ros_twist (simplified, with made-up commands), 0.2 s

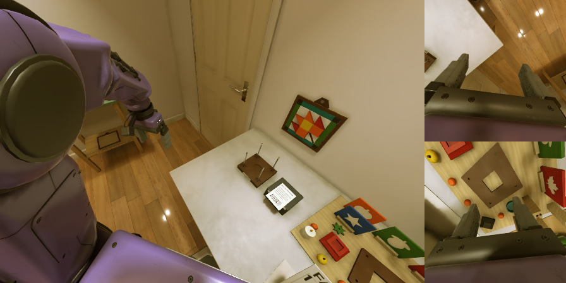R 265 -556 182, 0 1 -100, 48 -88 -1, 62. L 401 330 329, 0 0 -100, 0 100 0, 94. Base. Camera 126 24 714, 64 20 -74, 30 -95 0

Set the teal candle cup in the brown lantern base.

right_twist: {linear: {x: -0.132, y: -0.198, z: -0.078}, angular: {x: 0.00, y: 0.00, z: -1.06}}
right_gripper: {position: 0.062}
left_twist: {linear: {x: 0.000, y: 0.000, z: 0.000}, angular: {x: 0.00, y: 0.00, z: 0.00}}
left_gripper: {position: 0.094}
cmd_vel: {linear: {x: 0.000, y: 0.000}, angular: {z: 0.00}}
